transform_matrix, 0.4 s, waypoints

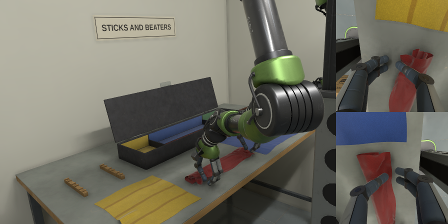R 281 -150 848, 0 0 -100, -100 0 0, 15, tips 0 -16 145, 12 15 146, -12 16 146. L 275 143 825, 3 0 -100, 100 0 3, 14, tips 0 16 145, 12 -15 147, -12 -15 147. Base. Camera -289 822 1295, 72 -65 -24, -68 -73 -8
right matrix: 0.001 -1.000 0.003 0.281 -1.000 -0.001 -0.004 -0.150 0.004 -0.003 -1.000 0.848; gripper: 0.015; thumb: 0.000 -0.016 0.145; index: 0.012 0.015 0.146; middle: -0.012 0.016 0.146
left matrix: 0.001 1.000 0.025 0.275 1.000 -0.001 0.001 0.143 0.001 0.025 -1.000 0.825; gripper: 0.014; thumb: 0.000 0.016 0.145; index: 0.012 -0.015 0.147; middle: -0.012 -0.015 0.147
base: 0.000 0.000 0.000

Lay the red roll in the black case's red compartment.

right matrix: 0.002 -1.000 0.030 0.301 -1.000 -0.002 0.001 -0.125 0.000 -0.030 -1.000 0.863; middle: -0.012 0.016 0.147
left matrix: 0.001 1.000 0.023 0.271 1.000 -0.001 0.002 0.146 0.002 0.023 -1.000 0.840; gripper: 0.015; thumb: 0.000 0.017 0.145; middle: -0.012 -0.016 0.146
